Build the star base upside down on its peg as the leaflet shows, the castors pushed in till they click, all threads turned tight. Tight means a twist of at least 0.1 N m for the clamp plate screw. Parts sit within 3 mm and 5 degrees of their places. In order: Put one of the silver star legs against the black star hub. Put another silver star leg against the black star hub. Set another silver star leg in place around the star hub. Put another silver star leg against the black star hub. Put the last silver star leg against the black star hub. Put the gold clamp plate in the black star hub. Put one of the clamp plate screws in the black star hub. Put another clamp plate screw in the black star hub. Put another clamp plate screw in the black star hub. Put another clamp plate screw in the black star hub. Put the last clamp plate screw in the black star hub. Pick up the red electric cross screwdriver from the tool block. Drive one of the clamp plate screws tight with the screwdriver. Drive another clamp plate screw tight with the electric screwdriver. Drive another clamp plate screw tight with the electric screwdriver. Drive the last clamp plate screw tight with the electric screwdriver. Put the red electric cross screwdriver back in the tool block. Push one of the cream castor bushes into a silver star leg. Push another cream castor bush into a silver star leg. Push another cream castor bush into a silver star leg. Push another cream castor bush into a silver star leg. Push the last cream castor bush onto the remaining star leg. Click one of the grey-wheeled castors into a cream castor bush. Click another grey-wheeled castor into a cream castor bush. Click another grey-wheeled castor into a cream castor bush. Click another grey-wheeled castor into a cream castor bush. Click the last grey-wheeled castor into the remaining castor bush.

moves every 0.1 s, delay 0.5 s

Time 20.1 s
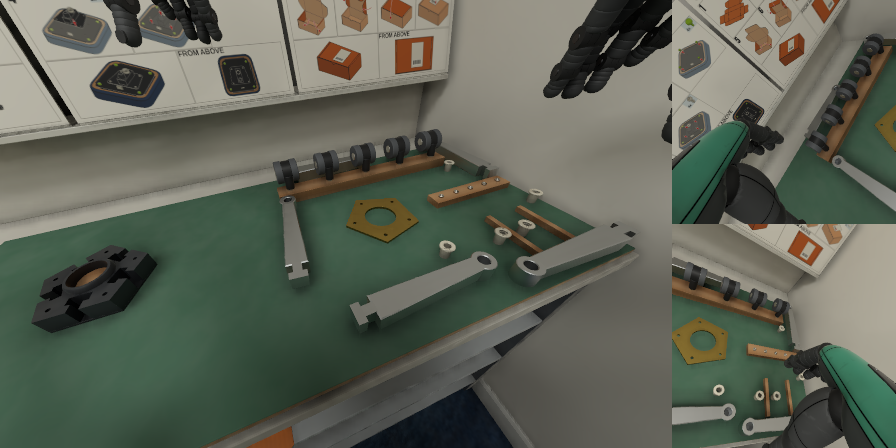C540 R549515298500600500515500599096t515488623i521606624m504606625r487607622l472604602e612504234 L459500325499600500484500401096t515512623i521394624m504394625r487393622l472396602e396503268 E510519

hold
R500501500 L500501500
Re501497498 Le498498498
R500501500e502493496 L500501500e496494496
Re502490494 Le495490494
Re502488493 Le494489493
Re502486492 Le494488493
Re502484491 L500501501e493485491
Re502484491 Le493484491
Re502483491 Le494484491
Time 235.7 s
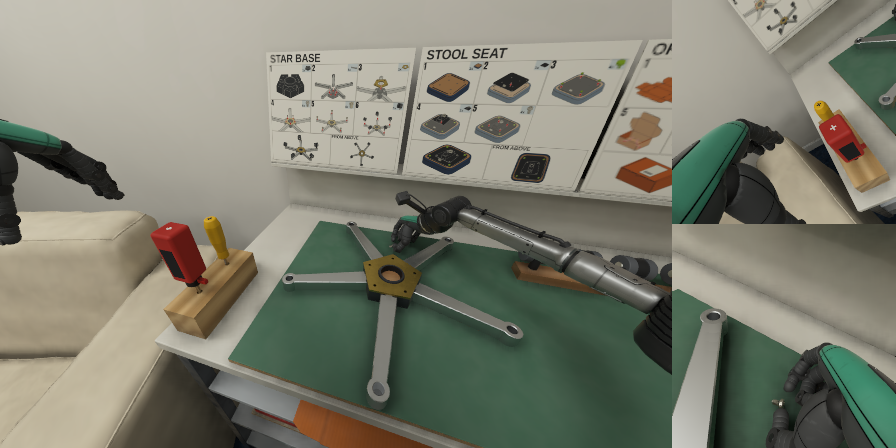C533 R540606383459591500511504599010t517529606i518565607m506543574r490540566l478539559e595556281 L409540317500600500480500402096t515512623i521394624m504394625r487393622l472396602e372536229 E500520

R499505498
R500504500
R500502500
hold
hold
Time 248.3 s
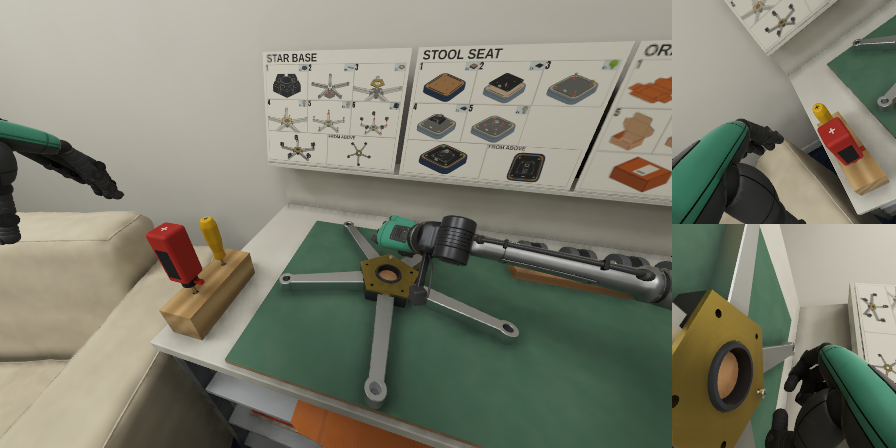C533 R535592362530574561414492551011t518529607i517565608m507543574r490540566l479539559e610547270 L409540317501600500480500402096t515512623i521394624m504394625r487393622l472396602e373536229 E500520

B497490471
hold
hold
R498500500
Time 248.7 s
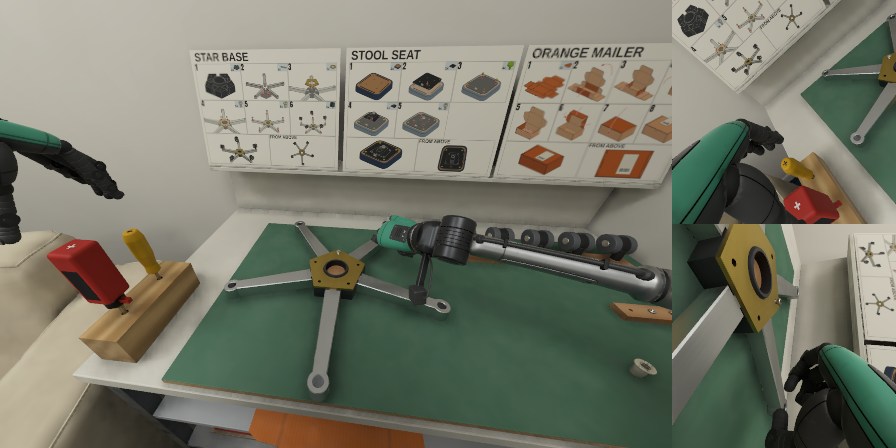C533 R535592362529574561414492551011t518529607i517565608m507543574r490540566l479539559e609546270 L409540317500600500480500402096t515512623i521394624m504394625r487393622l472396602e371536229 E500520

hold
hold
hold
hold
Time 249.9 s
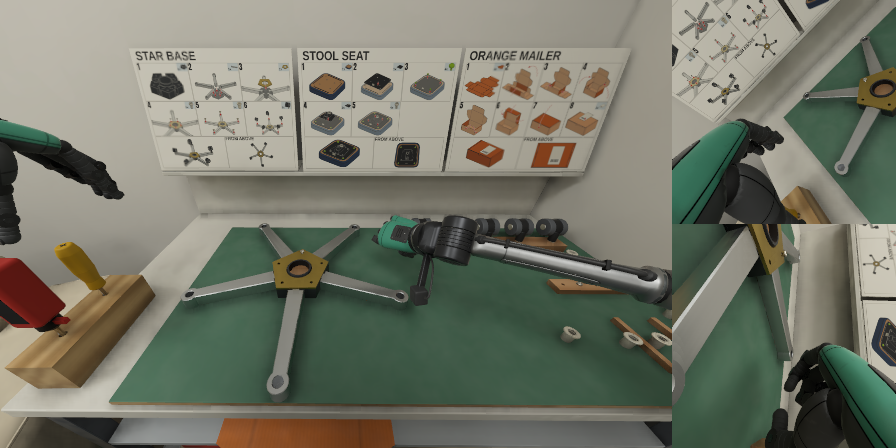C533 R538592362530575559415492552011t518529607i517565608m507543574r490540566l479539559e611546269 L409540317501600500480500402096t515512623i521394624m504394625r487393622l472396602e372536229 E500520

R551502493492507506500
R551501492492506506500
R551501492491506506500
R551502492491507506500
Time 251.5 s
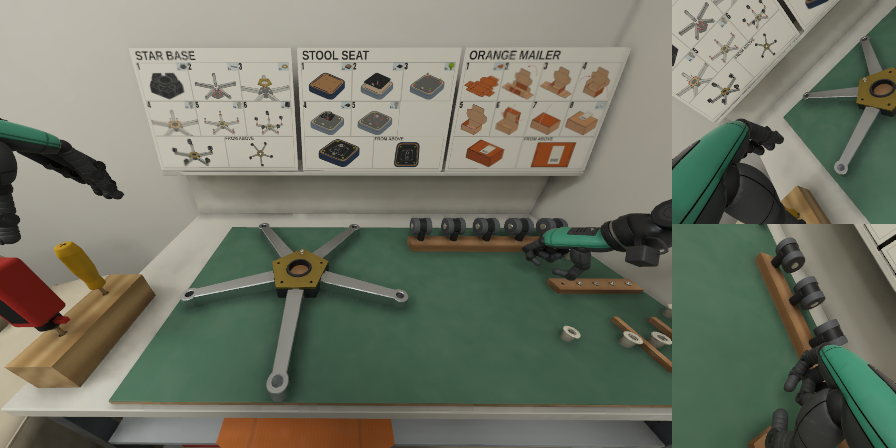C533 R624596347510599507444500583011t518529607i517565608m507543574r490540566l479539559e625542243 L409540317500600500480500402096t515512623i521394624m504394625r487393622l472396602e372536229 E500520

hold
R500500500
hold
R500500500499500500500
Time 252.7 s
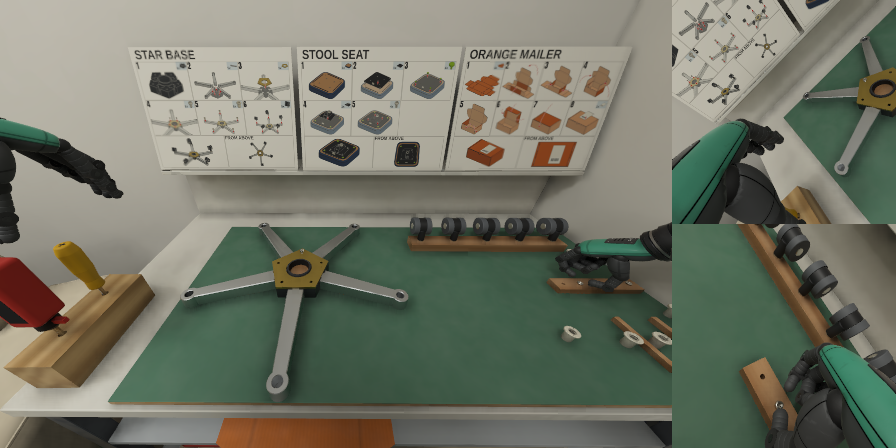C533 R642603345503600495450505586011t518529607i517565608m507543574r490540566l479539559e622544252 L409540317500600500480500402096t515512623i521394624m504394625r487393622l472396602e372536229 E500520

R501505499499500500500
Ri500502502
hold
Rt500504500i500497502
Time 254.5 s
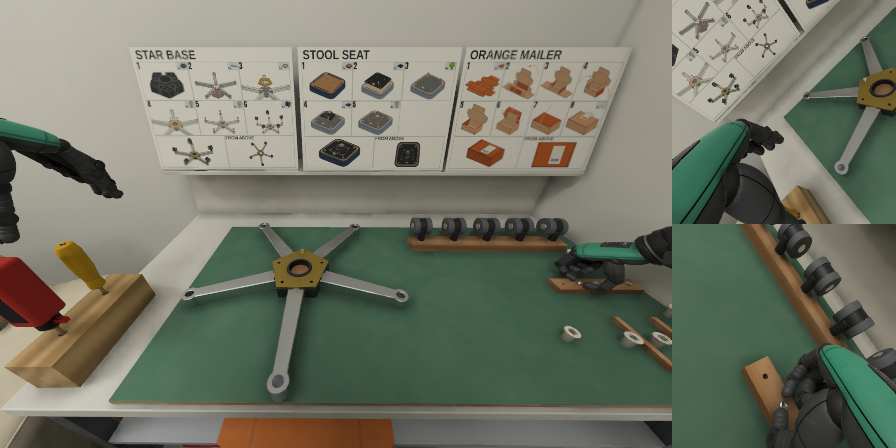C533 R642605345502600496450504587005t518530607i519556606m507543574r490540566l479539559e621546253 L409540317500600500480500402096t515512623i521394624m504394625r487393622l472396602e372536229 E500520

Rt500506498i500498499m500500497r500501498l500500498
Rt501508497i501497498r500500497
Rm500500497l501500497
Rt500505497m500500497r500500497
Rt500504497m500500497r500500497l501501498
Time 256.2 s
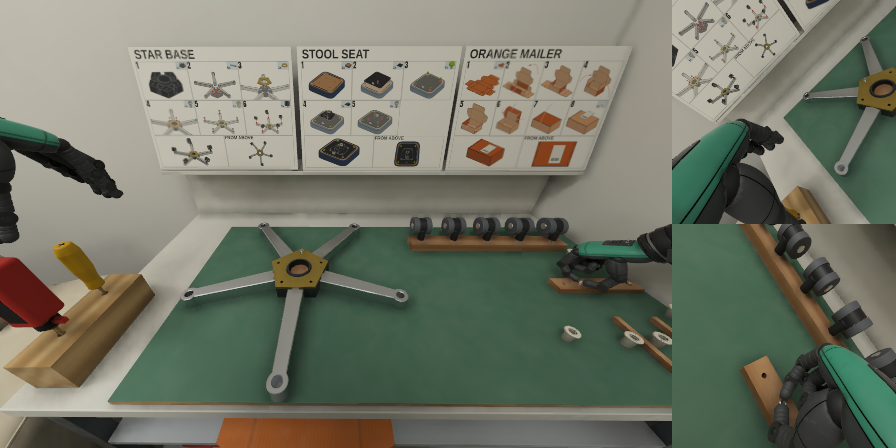C533 R642604345502600495450505587000t518534606i520555608m507544565r490540558l478541553e621545252 L409540317500600500480500402096t515512623i521394624m504394625r487393622l472396602e372535229 E500520

hold
hold
hold
hold
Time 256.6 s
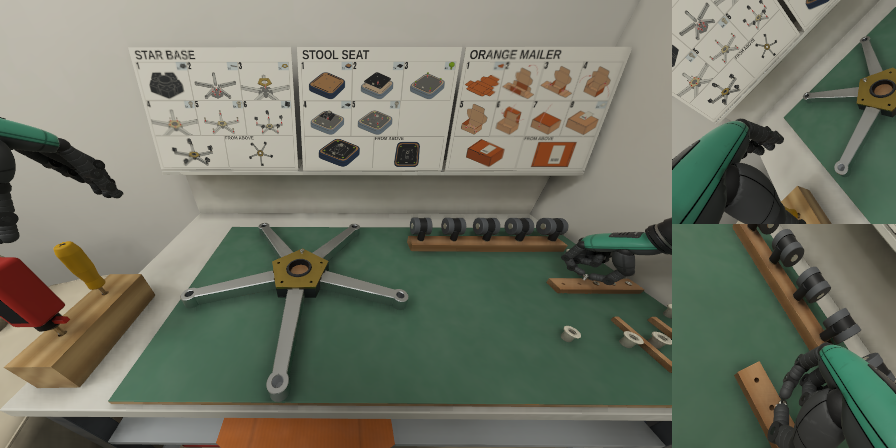C533 R642599345502600495450505587001t518534607i520555608m507545563r490541556l478541551e622544252 L409540317500600500480500402096t515512623i521394624m504394625r487393622l472396602e372535229 E500520

hold
R494486500500499500500
R484473501500498500500
R468475502500496500500
R453487503500494500500
R446495504500493500500e502495492
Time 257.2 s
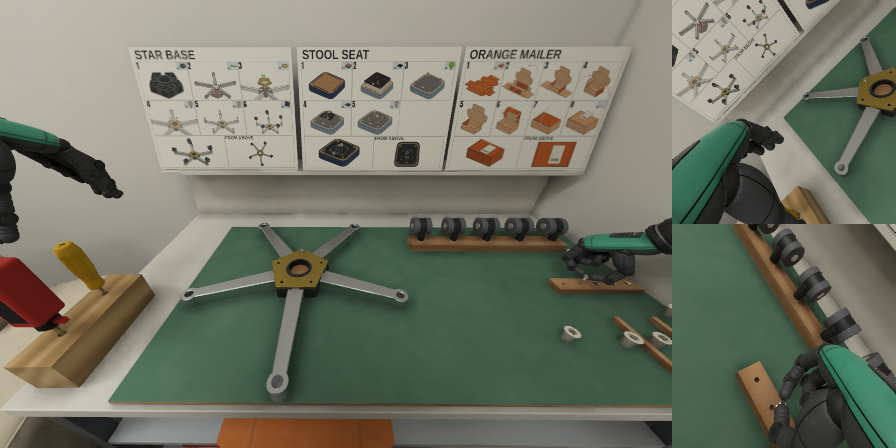C533 R642599345502600495450505587001t518534607i520554608m507545563r490543556l478541551e622544252 L409540317500600500480500402096t515512623i521394624m504394625r487393622l472396602e372536229 E500520

R445499504500493500500
R445499503500493501500
R445501503499493501500
R445500504500493500500
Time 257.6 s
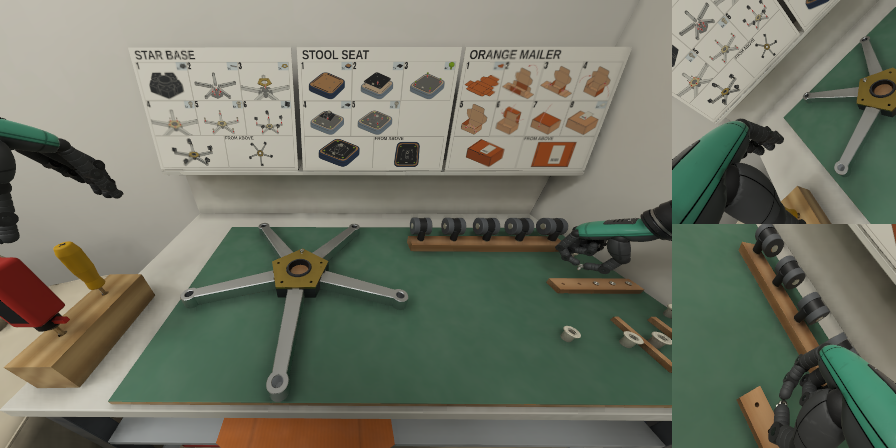C533 R632590345503600496446505584001t518534607i520554608m507545563r490543556l478541551e623542250 L409540317500600500480500402096t515512623i521394624m504394625r487393622l472396602e372536229 E500520

R445500504500493500500
R445499504500493501500e494497514
R445499504500493501500
R445499504500494500500t501505498i501491495
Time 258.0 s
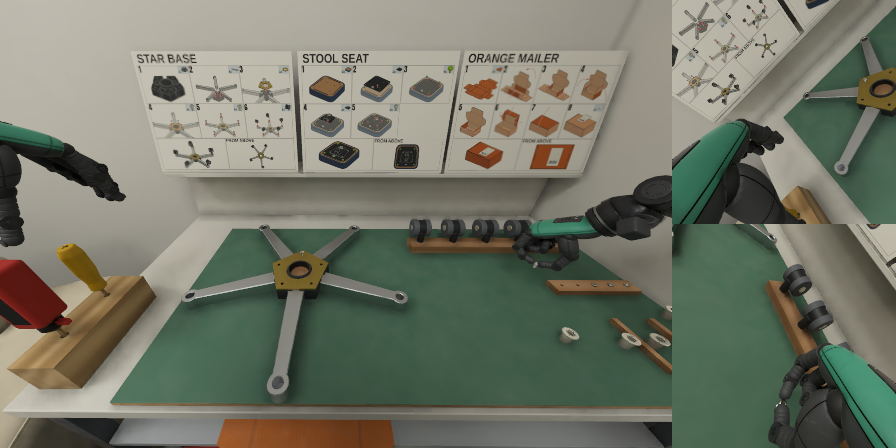C533 R608591347503600496438505578001t518534607i520554608m507545563r490543556l478541551e623541249 L409541317500600500480500402096t515512623i521394624m504394625r487393622l472396602e372536229 E500520

R445499503500494500500
R445500503500493500500
R445500504500493500500e484496524
R445500504500493500500t501507495i498495497e481495526
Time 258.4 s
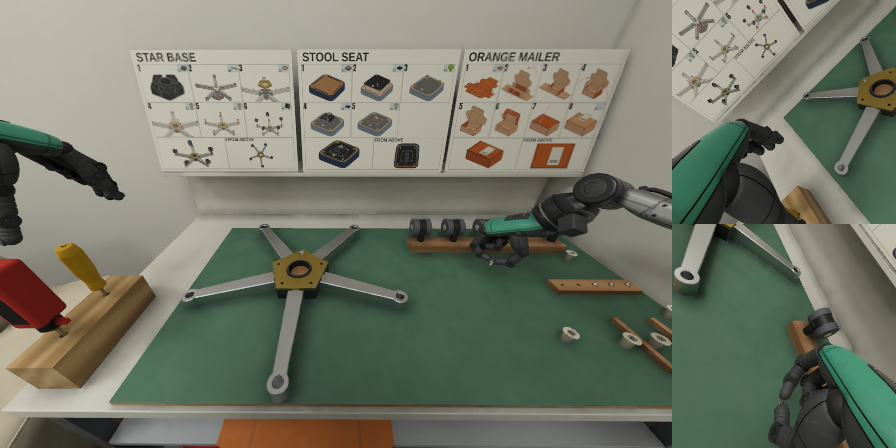C533 R584590349504600496430506571001t518534607i520554608m507545563r490543556l478541551e621541253 L409540317500600500480500402096t515512623i521394624m504394625r487393622l472396602e372535229 E500520

R445499504500493500500e480497524
R445499504500493501500i499500502e477499525
R445499504500493501500t499507496i499501504m500499501r499500501l500500501e473499527
R445500503501493500500t499508496i499500504m500499503r499499502l501500502e471499526
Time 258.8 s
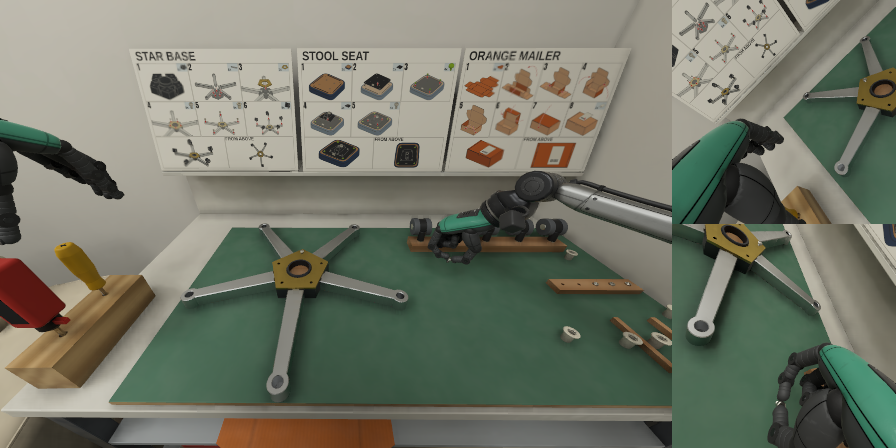C533 R560590350505600496423506564000t518532609i522550606m507545563r490543556l478541551e616541262 L409540317500600500480500402096t515512623i521394624m504394625r487393622l472396602e372536229 E500520

R445500503501493500500e469499524
R445499504500493500500t500509495i500499502m500500503r500499502l501499502e466500523
R445499503500493500500e463500522
R445500503501493500500e461501520
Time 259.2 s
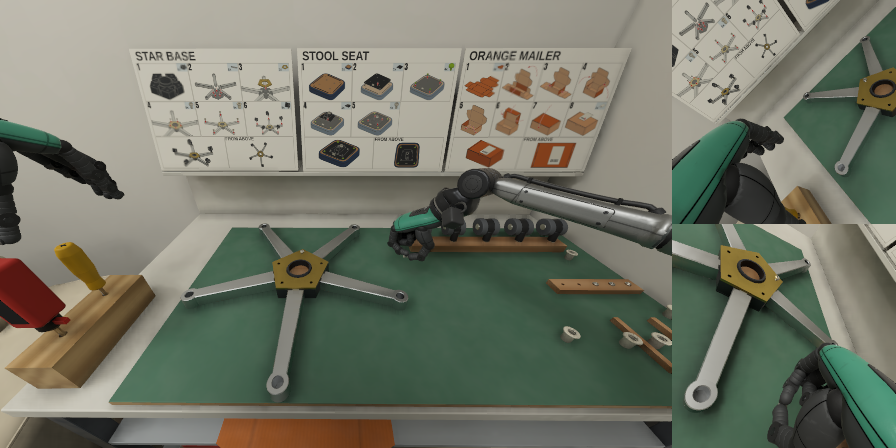C533 R536590351505600496417506555000t518533608i521546602m507545562r490543556l478541551e607539273 L409540317500600500480500402096t515512623i521394624m504394625r487393622l472396602e372536229 E500520

R446499504501493501500e459501517
R446500504500493501500e454502515
R445499503500494500500
R446500503501494500500t501510495i500499502m500500501r500500501
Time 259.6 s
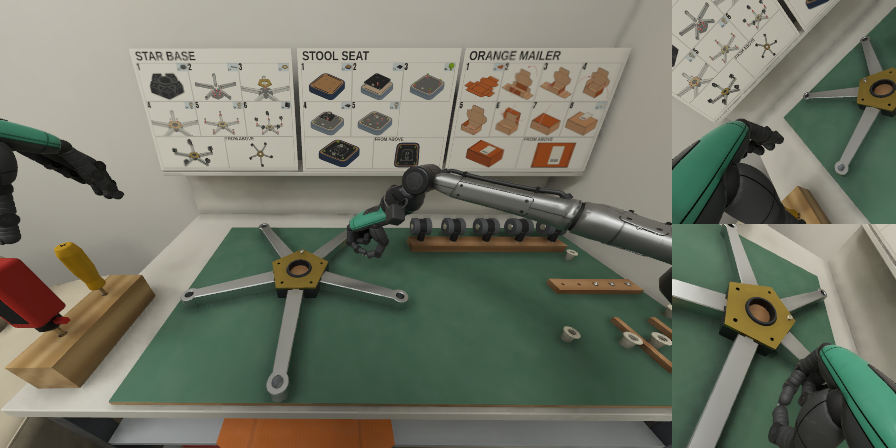C533 R512590353506600496411507546000t518533609i521546603m507544566r490542558l479541553e593538284 L409540317500600500480500402096t515512623i521394624m504394625r487393622l472396602e372535229 E500520

R449502503501494500500
R456504503501494500500
R464508503501495500500
R478512502
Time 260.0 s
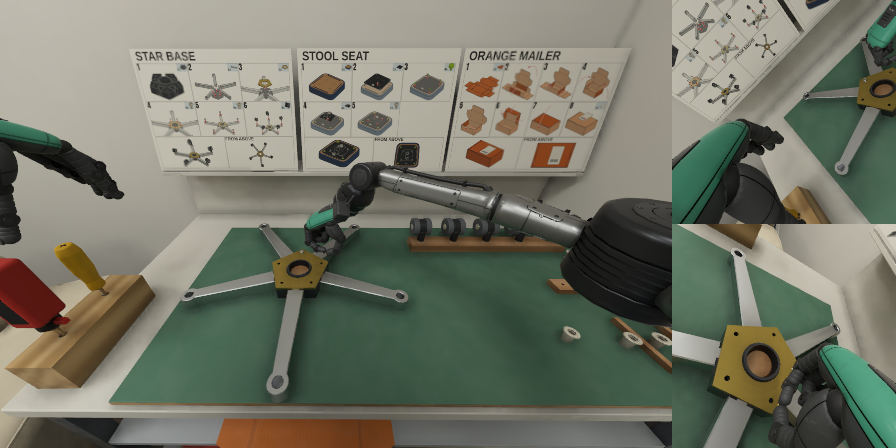C533 R488590354506600497407507536000t517533609i521546603m507544566r490541559l479540554e574539292 L409540317500600500480500402096t515512623i521394624m504394625r487393622l472396602e372536229 E500520

R489515501
R497511501
R500504500500499500500
R501500500
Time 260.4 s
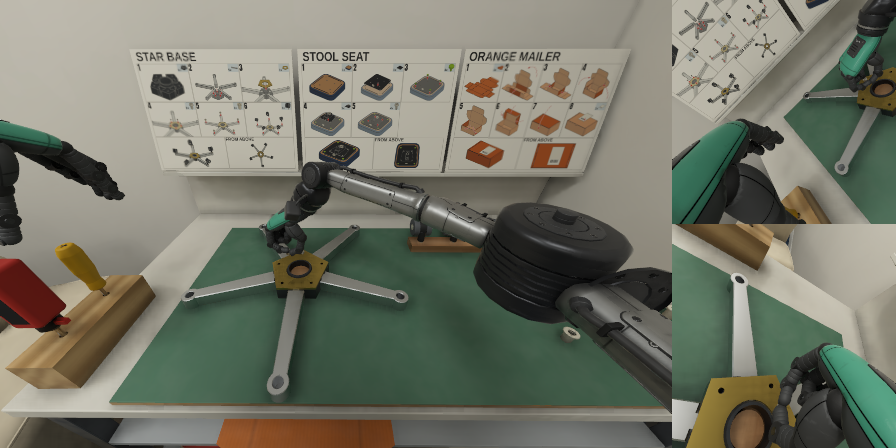C533 R467591355507600497404507528000t517533610i521545604m507544567r490541560l479540554e551542295 L409540317500600500480500402096t515512623i521394624m504394625r487393622l472396602e372536229 E500520

hold
R501498501501500501500
R502493505501500504500
R504488510501499506500
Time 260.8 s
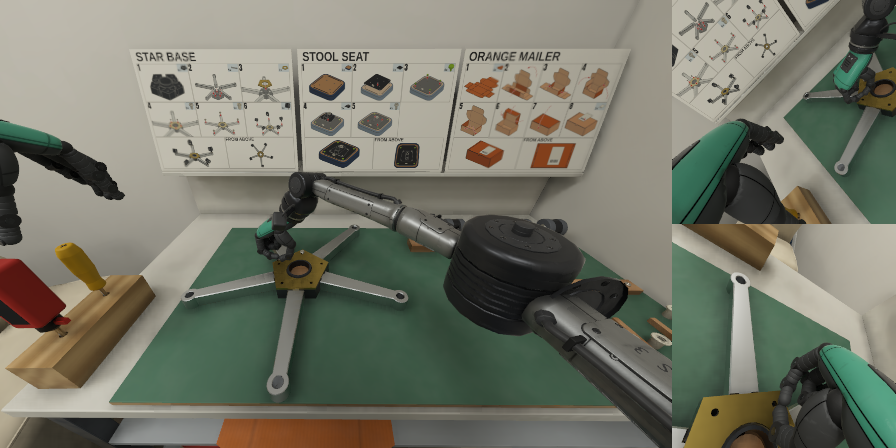C533 R463596356507600498404507526000t517533610i521545604m507544567r490541560l479540554e542545294 L409540317500600500480500402096t515512623i521394624m504394625r487393622l472396602e372536229 E500520

R511489514501497505500
R518493516501496503500
R525496516500496501500t500507496i499503502m500499501l500500501
R528498515500496500500t500507496i499502501m500499502r500500502l500500502
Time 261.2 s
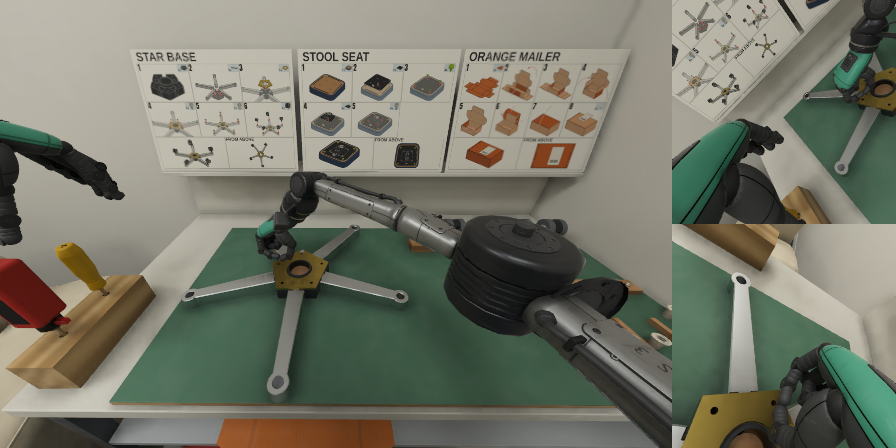C533 R463596356506600499404506526000t517533610i521545604m507544567r490541560l479540554e543545294 L409540317500600500480500402096t515512623i521394624m504394625r487393622l472396602e372536229 E500520

R530500511500496500500t500508496e509497501
R532501506500496500500t501509495i500496498m500500499r500500499l501500499
R534500501500496500500m500500497r500501497
R535501498500497500500
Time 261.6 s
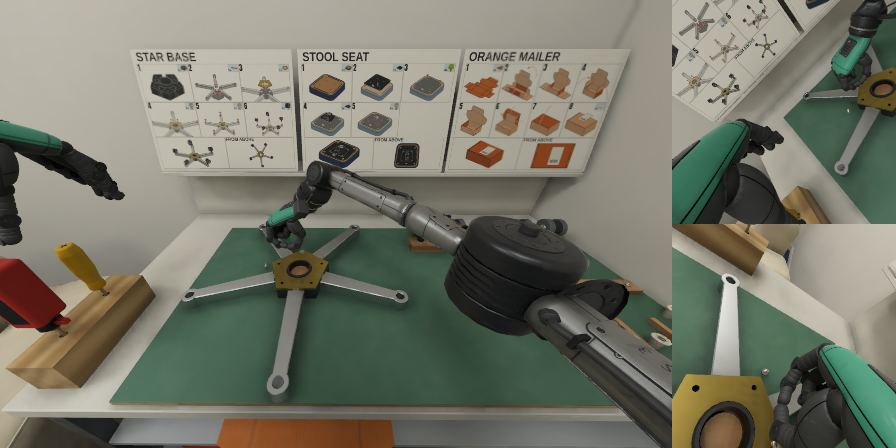C533 R468592363499600500402499521000t517535609i521546605m507544567r490541560l479540554e543545294 L409540317500600500480500402096t515512623i521394624m504394625r487393622l472396602e372536229 E500520

R535502496500497500500t501503498i500499500m500500497r500501497l500501498
R534502496500497500500m500501499r500500499
R534501496500497500500m500501500r500500501l500501500
R534501496499497500500i500499500m500500502r500499502l500499501
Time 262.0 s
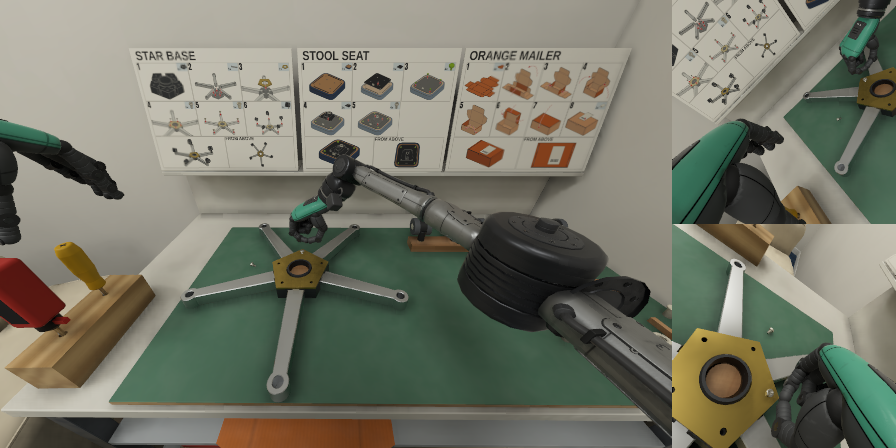C533 R482592367499600500401499515000t517539607i520550607m507544568r490541560l479540555e547544294 L409540317500600500480500402096t515512623i521394624m504394625r487393622l472396602e372536229 E500520

R534502496499497500500l500499502e524499495
R534502496500497500500i500500499
R532503496500497500500m499500501r500500501
R529506496499497500500
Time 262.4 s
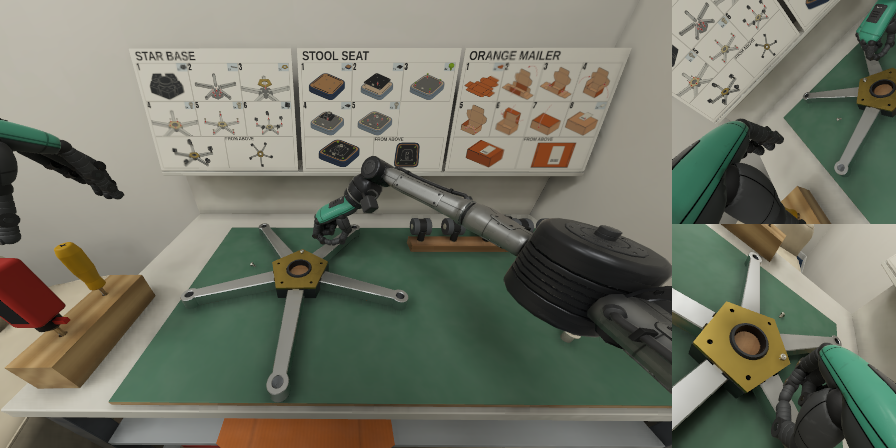C533 R496592365499600501401499511000t517538607i520550607m507544565r490542558l478541552e562546294 L409540317500600500480500402096t515512623i521394624m504394625r487393622l472396602e372536229 E500520

R524509497499497499500t500502498i500499500
R518511498m500500501
R513512498500498500500l501500500
R510512499t501502498
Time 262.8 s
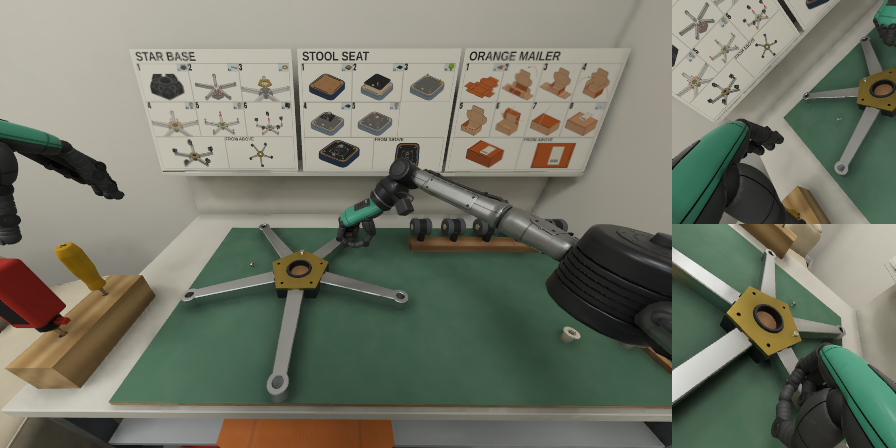C533 R511594364499600501400499507000t517538607i519550607m507544567r490541560l478540554e574547292 L409540317500600500480500402096t515512623i521394624m504394625r487393622l472396602e372536229 E500520

R508512499500499500500
R507512499500499500500
R507512499500499500500
R506511499
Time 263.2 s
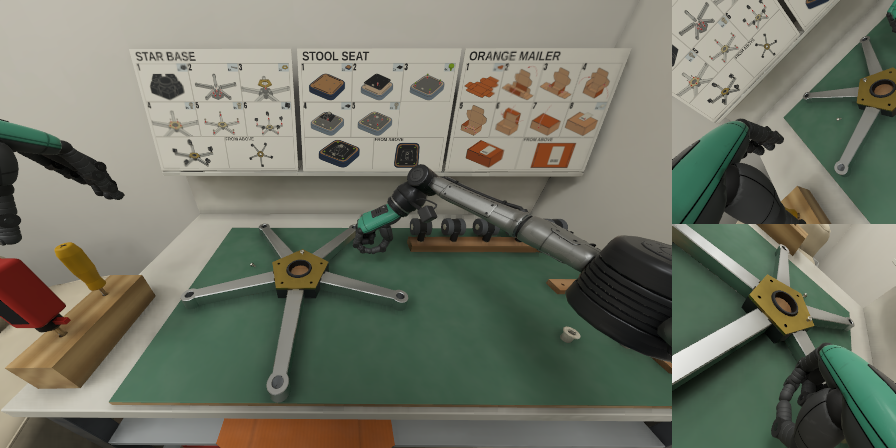C533 R521598363500600500400500503000t517538607i519550606m506544568r490541560l478540555e579549290 L409540317500600500480500402096t515512623i521394624m504394625r487393622l472396602e372536229 E500520

R503507499
hold
Rt500503499
hold
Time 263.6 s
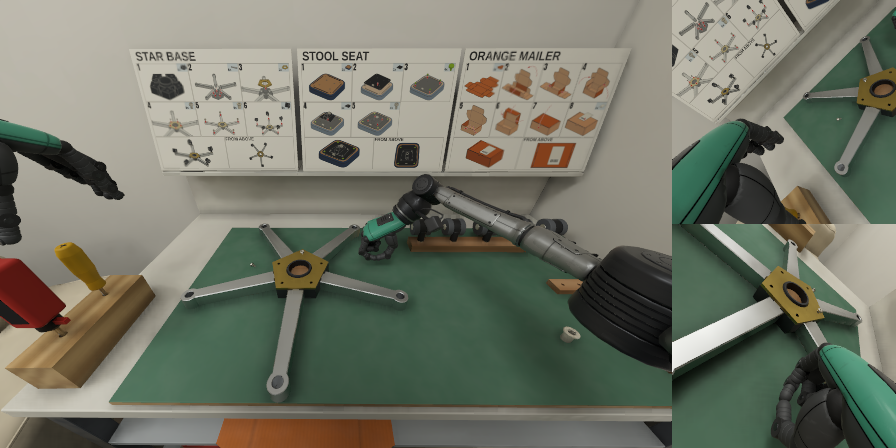C533 R524603363499600500400499501000t517538606i520550606m506544568r490541560l479540555e581552289 L409540317500600500480500402096t515512623i521394624m504394625r487393622l472396602e372536229 E500520

R501497499
R506486496500503500500
R512474492500507500500e525486491
R520468486500512500500
R526468481500516500500
R529470480500517500500
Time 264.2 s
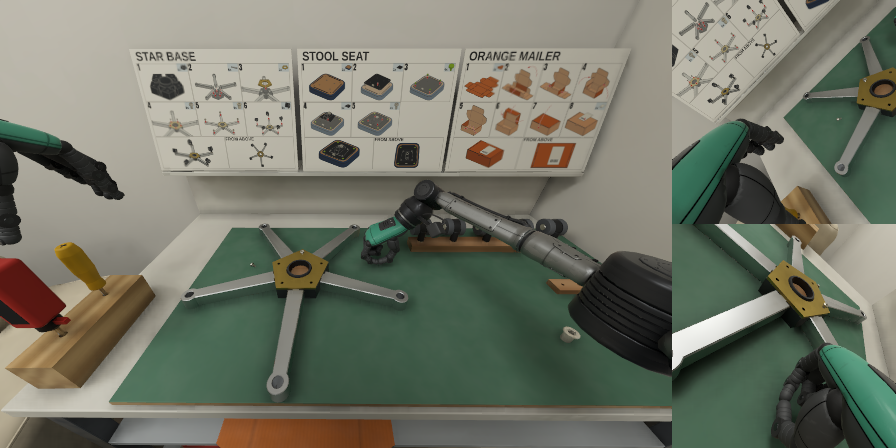C533 R525606362499600500400499501000t517538607i519550606m506544568r490541560l479540555e581553289 L409540317500600500480500402096t515512623i521394624m504394625r487393622l472396602e372536229 E500520

R528471480499518500500
R528472480499518500500
R528471480500517500500t501503498
R529471479499517500500
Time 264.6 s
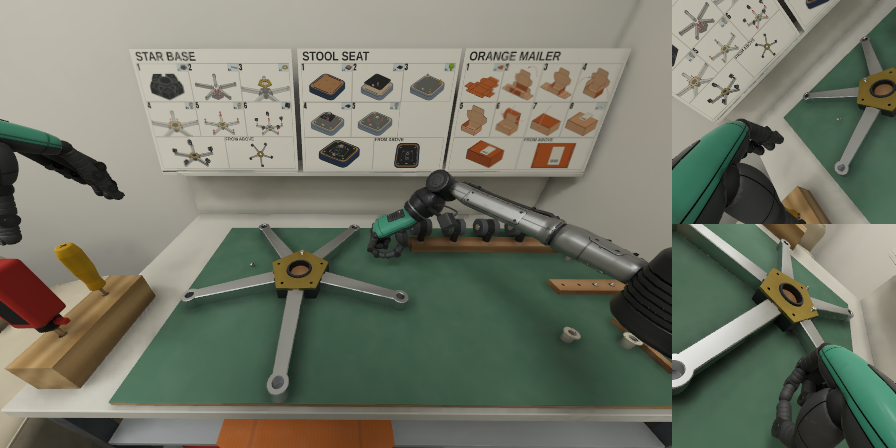C533 R530597359500600500401500511000t517539607i519550607m506544568r490541560l479540555e591549285 L409540317501600500480500402096t515512623i521394624m504394625r487393622l472396602e372536229 E500520

R529472479499518500500
R529472480499518500500
R528472480499517500500
R528472480500517500500
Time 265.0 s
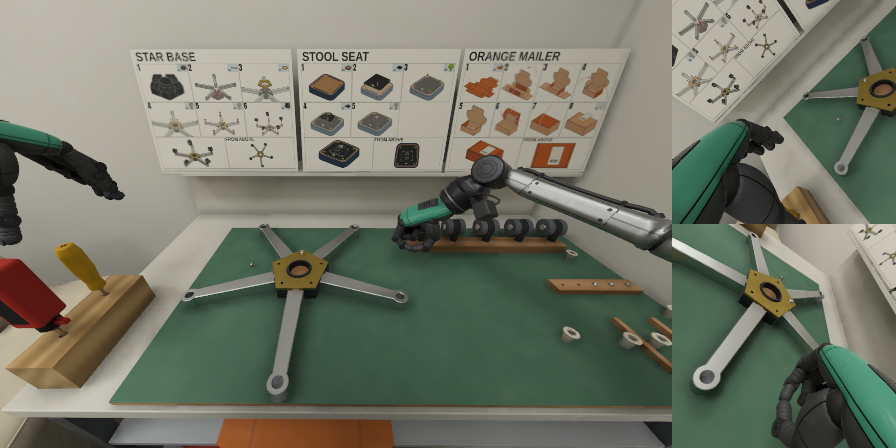C533 R543584351500600500407500537000t517539607i519550607m506544568r490541560l479540555e608544272 L409540317501600500480500402096t515512623i521394624m504394625r487393622l472396602e372536229 E500520

R528472480500518500500
R529472480499518500500
R529472480499517500500
R528472480499517499500
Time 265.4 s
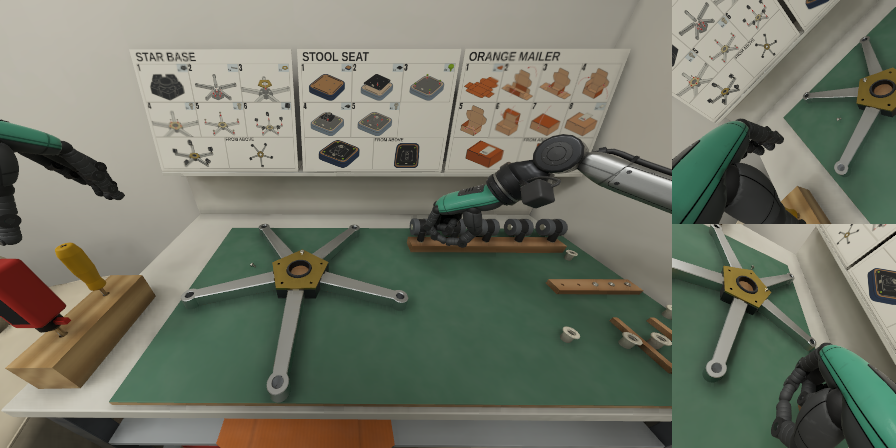C533 R555572342500600500420499560000t517539607i519550607m506544568r490541560l479540555e618540258 L409540317501600500480500402096t515512623i521394624m504394625r487393622l472396602e372536229 E500520

R528472480499518499500
R528472480500518500500
R528473480500517500500
R524476482499515500500
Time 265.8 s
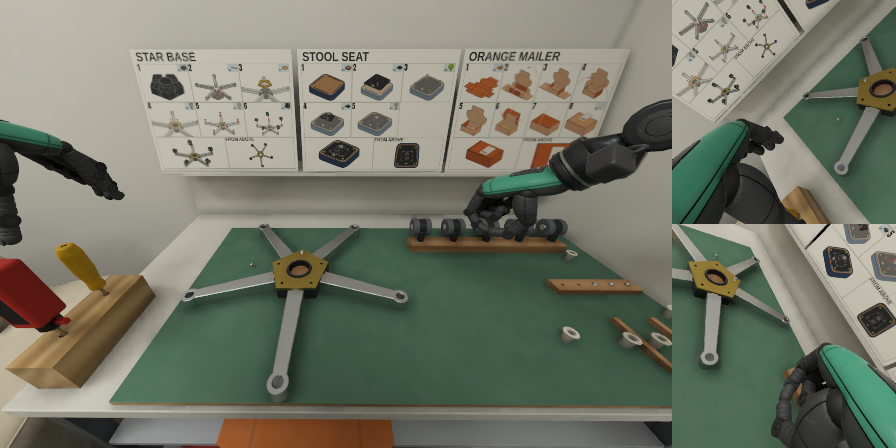C533 R568560333499600501439499579000t517539607i519550607m506544568r490541560l479540555e624537245 L409540317500600500480500402096t515512623i521394624m504394625r487393622l472396602e372536229 E500520

R519481486499511499500
R510489493499506499500
hold
hold
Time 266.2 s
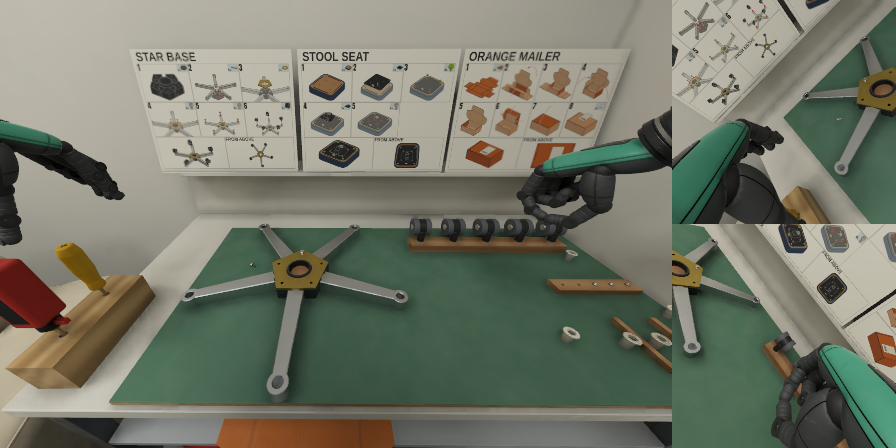C533 R580548324499600501462499593000t517539607i519550607m506544568r490541560l479540555e627536235 L409540317500600500480500402096t515512623i521394624m504394625r487393622l472396602e372536229 E500520

R500500500500500500500
B500499500
B498493500
B494482499
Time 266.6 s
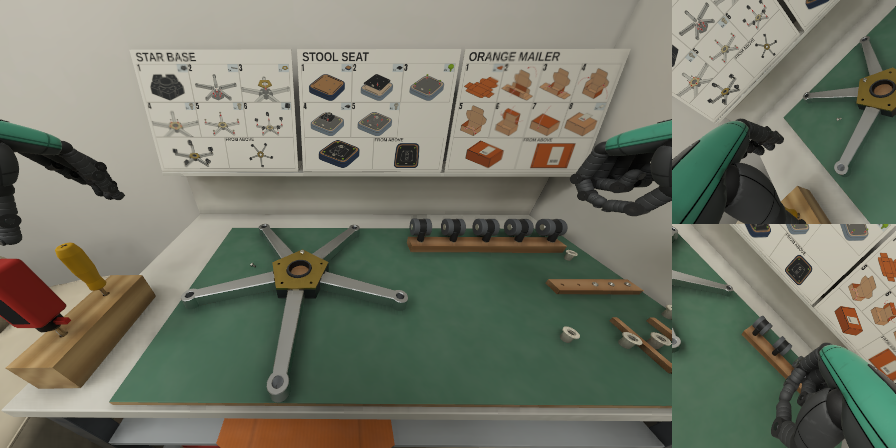C533 R588540318499600500479500598000t517539607i519550607m506544568r490541560l479540555e628536231 L409540317500600500480500402096t515512623i521394624m504394625r487393622l472396602e372536229 E500520

B491471499
B489463499
B488460499
B489463500
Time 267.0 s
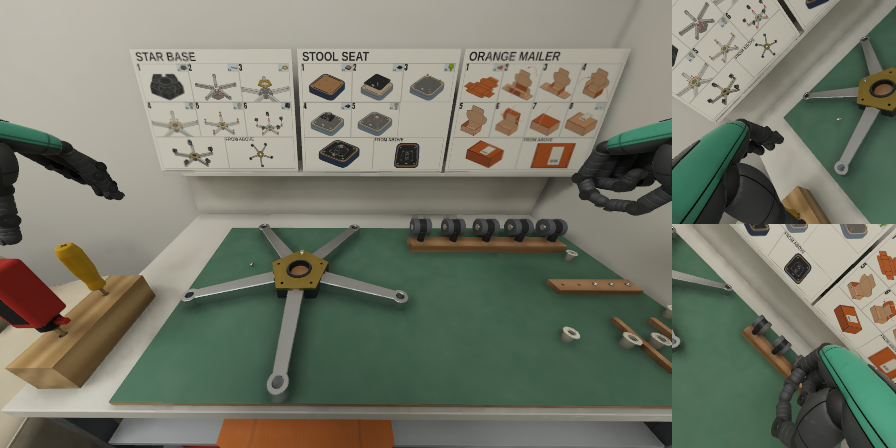C533 R588540318499600500479500598000t517539607i519550607m506544568r490541560l479540555e628536231 L409540317500600500480500402096t515512623i521394624m504394625r487393622l472396602e372536229 E500520

B492471500
B495482500
Rt500502498
hold
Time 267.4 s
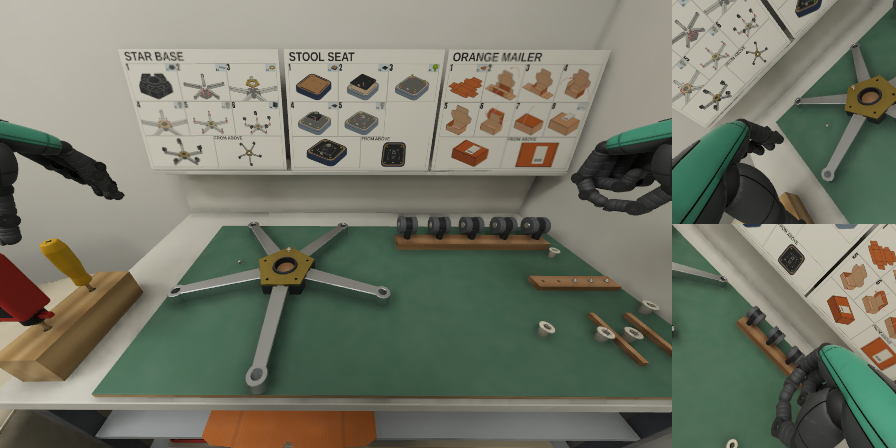C533 R588540318500600500479500598000t517539607i519550607m506544568r490541560l479540555e628536231 L409540317501600500480500402096t515512623i521394624m504394625r487393622l472396602e372536229 E500520

hold
Rt501502499
hold
hold
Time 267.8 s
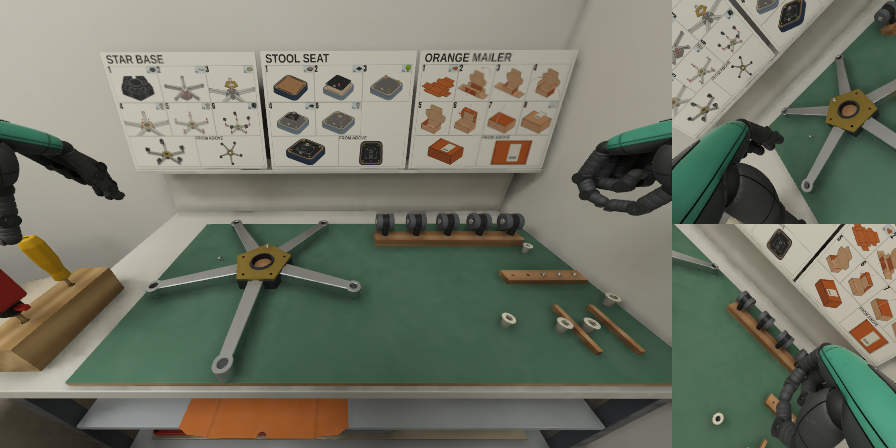C533 R588540318499600500479500598000t517539607i519550607m506544568r490541560l479540555e626536231 L409540317500600500480500402096t515512623i521394624m504394625r487393622l472396602e371536229 E500520

hold
hold
hold
Li499500500m500513500r500505501
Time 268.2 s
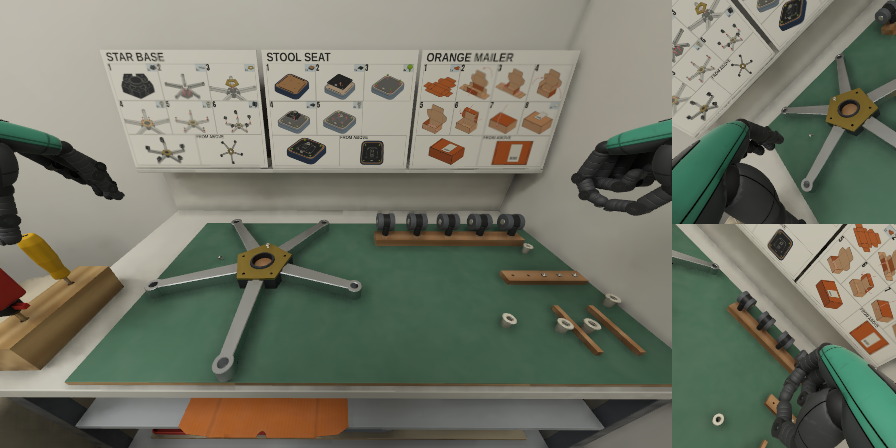C533 R588540318500600500479500598000t517538606i519550606m506544568r490541560l479540555e628536231 L409540317501600500480500402096t515512623i521394624m504394625r487393622l472396602e372536229 E500520

Rt500503498 Li497500500m500539491r500528499l501515506
Li495500500m501557468r501560478l505546502
Li495500500m502547453r502560452l507564478
Rt501503499 Lm502524459r503536447l506549454
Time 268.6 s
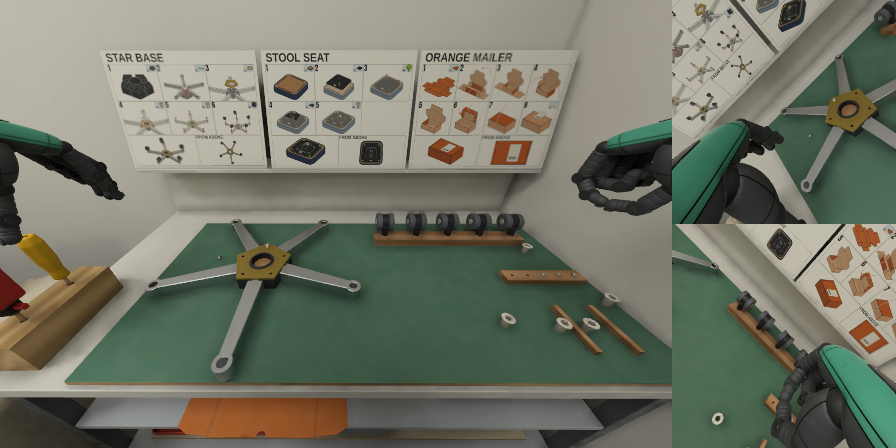C533 R588540318499600500479500598000t517538607i519550606m506544568r490541560l479540555e628536231 L409540317500600500480500402096t515512623i521394624m504394625r487393622l472396602e372536229 E500520

Lr502509465l503521458
Ll500500478
Ll501499495
L500501501t500498501i500508502r500500499l501499496
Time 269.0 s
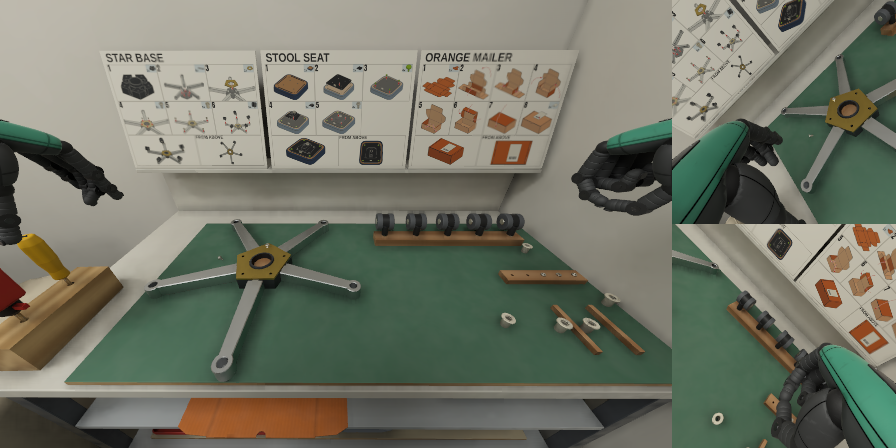C533 R588540318499600500479500598000t517538606i519550606m506544568r490541560l479540555e627536231 L409540317500600500480500402084t515512623i518394624m504432616r486424620l473413609e372536229 E500520

L501507506499501499500t500492502i500514502l501500497
L502515513499502497500t500488501i500516497
L502522519498502496500t500486501i500512494
L502526522498503495500t500490500i500510487
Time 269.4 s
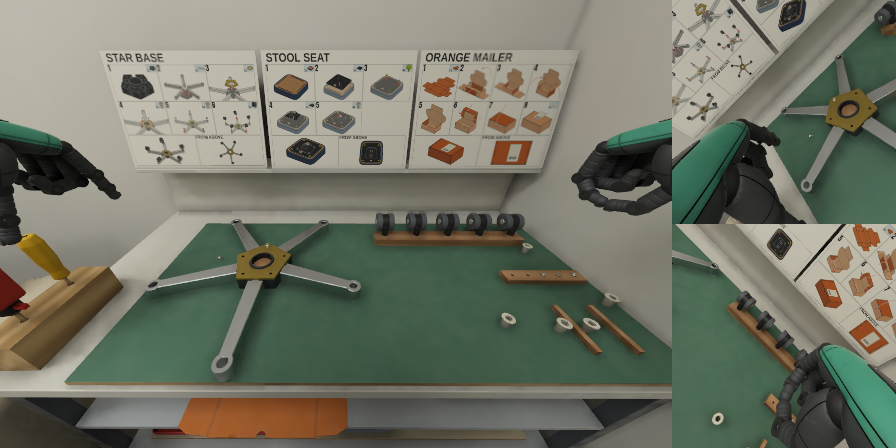C533 R588540318499600500479500598000t517539607i519550607m506544568r490541560l479540555e627536231 L409540317500600500480500402072t515512623i515395624m506456575r490460567l478462563e372536229 E500520

L503527524498503495500i501511485
L503528524498503495500t500499497i501511489
L503528524498503495500t500496493i501510494
L503528525499503495500t500490486i501509499
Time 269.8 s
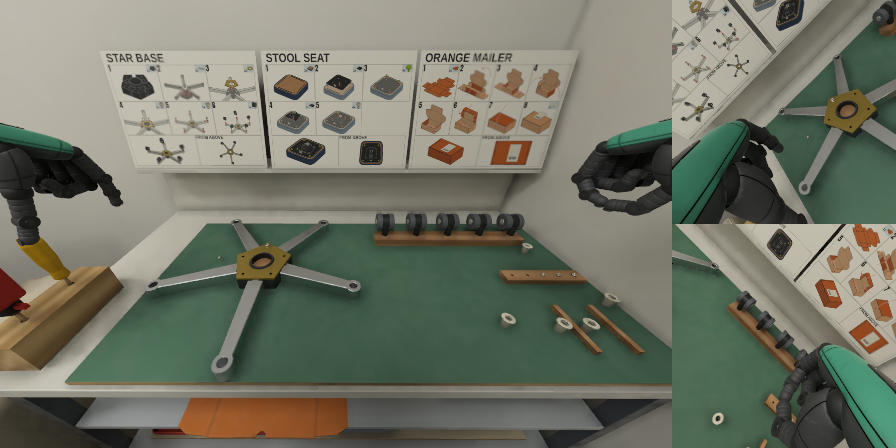C533 R588540318499600500479500598000t517539607i519550607m506544568r490541560l479540555e627536231 L410543320502600499479499402059t515506624i515408625m506456575r490460566l479461560e372536230 E500520

L503528525499502495500t501489484i501505500
L503528524498502495500t501490487i501505500
L503528524498503495500t501491494i501504500
L503528524498503495500t501491498i500504500
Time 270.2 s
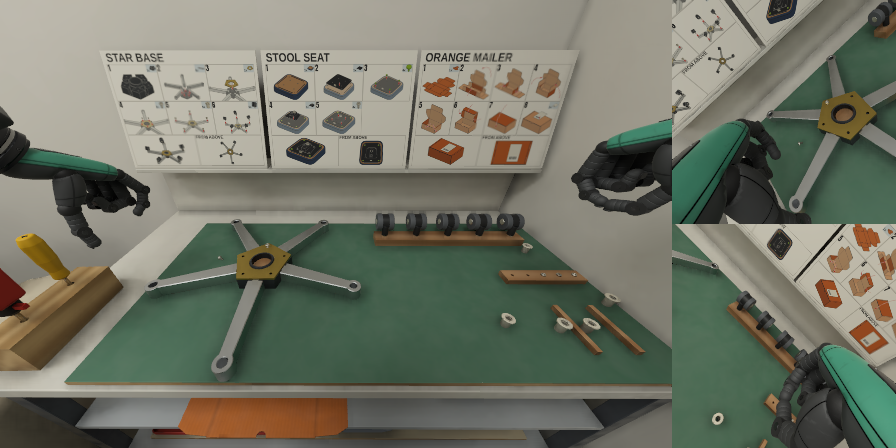C533 R588540318499600500479500598000t517539607i519550607m506544568r490541560l479540555e628536231 L411555330510599494474497404041t515496624i516423609m506456575r490460566l479461560e373535235 E500520

L503528524499503495500i500501500e509500523
L503528524499503495500t500496498i501506497m500500498r500500499l500500499
L503528524498503495500t500501500i500501500m500500499r500499500l500499500
L503529524498502495500t500498500l500500501
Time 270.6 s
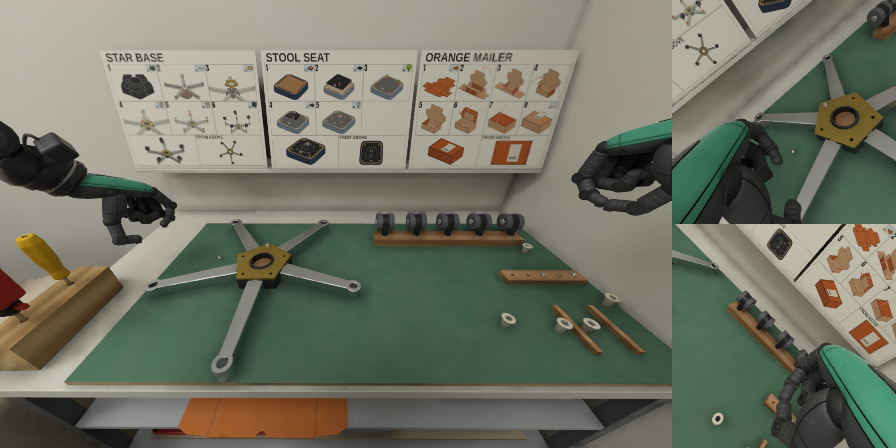C533 R588540318499600500479500598000t517539607i519550607m506544568r490541560l479540555e628536231 L413567340517598490470496405025t516484608i517432608m506456575r490460566l479461560e374535243 E500520

L503528524498502495500t500497501m500500501r500500501l500500501
L503527523499503495500t501496500
L503525520499503495500t501494498i501506498m500500499r500500499l500500499
L502523518499502496500t501498500i500499500m499500500r500500499
